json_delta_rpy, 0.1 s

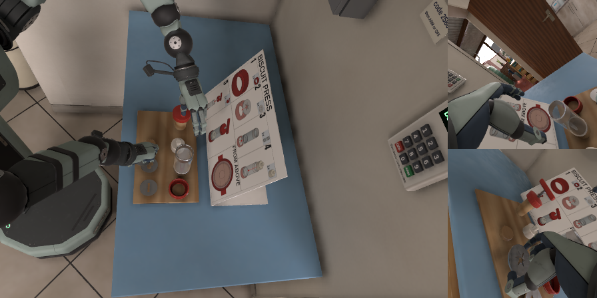R 442 127 42, 0 1 -100, 59 81 1, 32, tips 13 9 94, 13 69 94, 5 37 54, -8 34 49. L 548 208 228, 19 -23 -95, -74 60 -29, 74, tips 13 4 104, 20 -82 105, 5 -83 105, -8 -33 55. Base. Camera 650 -200 917, 1 48 -88, 91 35 20

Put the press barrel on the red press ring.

{"right": {"position": {"x": 14.9, "y": -16.6, "z": 0.8}, "rotation": {"roll": 0.1, "pitch": 0.0, "yaw": -2.0}, "grip": 0.21, "middle": {"middle_x": 0.0, "middle_y": 1.0, "middle_z": -1.6}, "ring": {"ring_x": 0.0, "ring_y": 1.0, "ring_z": -2.3}}, "left": {"position": {"x": 1.3, "y": -6.4, "z": -8.5}, "rotation": {"roll": 1.5, "pitch": 2.2, "yaw": 4.7}, "grip": 0.93}}
